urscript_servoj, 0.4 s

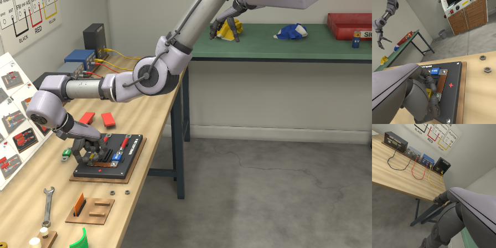R joints -26 60 114 34 -44 31, 408 -474 183, 0 0 -100, 100 0 0, 96, tips 15 -12 123, 26 105 124, 5 106 125, -16 106 122, -40 102 103. L joints 24 21 57 50 -103 -123, 426 376 35, 1 0 -100, 40 92 0, 2, tips 15 -34 107, 22 -56 109, 5 -45 63, -12 -43 56, -28 -40 51. Torso joints 638. Base. Camera -372 1160 704, 46 -76 -46, -86 -50 -3
servoj([-0.4565, 1.0495, 1.9948, 0.5985, -0.7663, 0.5410]) # right
rq_move(0) # right
set_thumb([0.015, -0.012, 0.123]) # right
set_index([0.026, 0.105, 0.124]) # right
set_middle([0.005, 0.106, 0.125]) # right
set_ring([-0.016, 0.106, 0.122]) # right
set_little([-0.040, 0.102, 0.103]) # right
servoj([0.4174, 0.3627, 0.9966, 0.8693, -1.8042, -2.1478]) # left
rq_move(250) # left
set_thumb([0.015, -0.034, 0.107]) # left
set_index([0.022, -0.056, 0.109]) # left
set_middle([0.005, -0.045, 0.063]) # left
set_ring([-0.012, -0.043, 0.056]) # left
set_little([-0.028, -0.040, 0.051]) # left
set_torso([0.638])
set_base([0.000, 0.000, 0.0000])

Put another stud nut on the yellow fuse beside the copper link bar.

servoj([-0.4594, 1.0549, 1.9952, 0.6012, -0.7628, 0.5447]) # right
servoj([0.5604, 0.2530, 0.7656, 0.5217, -1.9274, -2.6520]) # left
rq_move(255) # left
set_thumb([0.017, -0.042, 0.105]) # left
set_index([0.021, -0.048, 0.105]) # left
set_little([-0.028, -0.040, 0.050]) # left
set_base([0.000, 0.000, -0.0003])
